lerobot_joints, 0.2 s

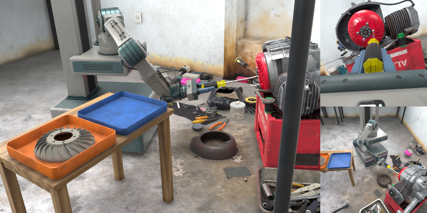R joints 58 97 32 113 -63 -84 -25, 572 -68 351, 97 13 19, 18 -95 -27, 31. Torso joints 108. Base. Camera 747 -1588 952, -25 87 -42, 97 25 -6
{"j1.pos": 58.3, "j2.pos": 97.0, "j3.pos": 32.3, "j4.pos": 113.1, "j5.pos": -62.8, "j6.pos": -83.6, "j7.pos": -24.5, "grip.pos": 28, "t1.pos": 107.5, "forward.pos": 0.0, "left.pos": 0.0, "turn_left.pos": 0.0}

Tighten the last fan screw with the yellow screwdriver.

{"j1.pos": 62.6, "j2.pos": 100.0, "j3.pos": 35.8, "j4.pos": 113.4, "j5.pos": -65.6, "j6.pos": -78.6, "j7.pos": 0.9, "grip.pos": 19, "t1.pos": 107.6, "forward.pos": 0.0, "left.pos": 0.0, "turn_left.pos": 0.0}
